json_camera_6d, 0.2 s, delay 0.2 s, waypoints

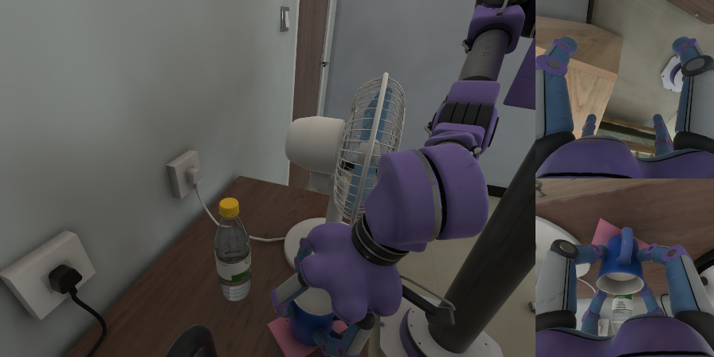R 72 205 418, -28 71 64, -93 -5 -36, 72, tips 0 -52 178, 41 0 178, 0 40 178, -51 0 178. L 438 390 126, -1 86 52, -70 -37 61, 195, tips 0 110 179, 110 0 179, 0 -110 179, -110 0 179. Camera 1287, 1 -85 -52
{"right": {"position": [0.072, 0.205, 0.418], "rotation": [0.228, 0.700, -0.677, -0.931, -0.046, -0.361], "gripper": 0.072, "thumb": [0.000, -0.052, 0.178], "index": [0.041, 0.000, 0.178], "middle": [0.000, 0.040, 0.178], "ring": [-0.051, 0.000, 0.178]}, "left": {"position": [0.438, 0.390, 0.126], "rotation": [-0.713, 0.358, -0.603, -0.701, -0.374, 0.607], "gripper": 0.195, "thumb": [0.000, 0.110, 0.179], "index": [0.110, 0.000, 0.179], "middle": [0.000, -0.110, 0.179], "ring": [-0.110, 0.000, 0.179]}}

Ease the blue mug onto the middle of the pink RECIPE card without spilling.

{"right": {"position": [0.072, 0.208, 0.419], "rotation": [0.235, 0.694, -0.680, -0.927, -0.051, -0.372], "gripper": 0.058, "thumb": [0.000, -0.020, 0.166], "index": [-0.002, 0.000, 0.153], "middle": [-0.003, -0.001, 0.155], "ring": [-0.006, 0.001, 0.156]}, "left": {"position": [0.437, 0.390, 0.126], "rotation": [-0.713, 0.358, -0.603, -0.701, -0.374, 0.607], "gripper": 0.195, "thumb": [0.000, 0.110, 0.179], "index": [0.110, 0.000, 0.179], "middle": [0.000, -0.110, 0.179], "ring": [-0.110, 0.000, 0.179]}}
